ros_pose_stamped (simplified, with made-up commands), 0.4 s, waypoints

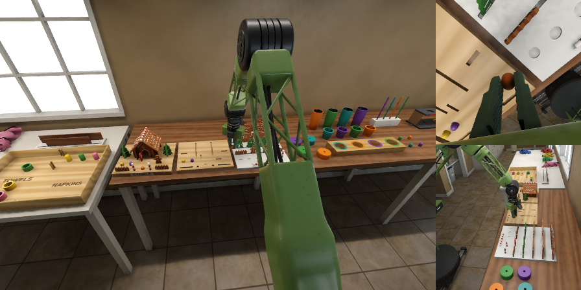R 901 9 75, 0 -1 -100, -53 -85 0, 18. Base. Camera 27 185 757, 80 -9 -60, -11 -99 0
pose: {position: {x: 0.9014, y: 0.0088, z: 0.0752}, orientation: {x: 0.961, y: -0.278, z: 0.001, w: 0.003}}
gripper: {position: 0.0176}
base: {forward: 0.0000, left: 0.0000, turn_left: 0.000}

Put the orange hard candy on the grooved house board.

pose: {position: {x: 0.8601, y: 0.1212, z: 0.0447}, orientation: {x: 0.929, y: -0.370, z: -0.001, w: 0.001}}
gripper: {position: 0.0099}
base: {forward: 0.0000, left: -0.0001, turn_left: 0.000}
